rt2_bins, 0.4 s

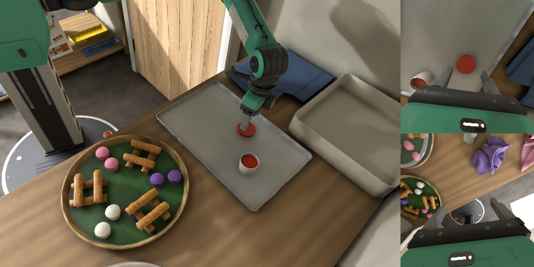R 568 -107 1052, 0 0 -100, 0 -100 0, 110. L 454 629 839, 0 -1 -100, -54 84 -1, 69. Base. Camera 889 240 1475, -54 28 -79, 38 92 6

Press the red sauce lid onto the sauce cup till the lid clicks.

0 128 128 128 128 128 128 0 128 127 122 128 127 128 94 128 128 128
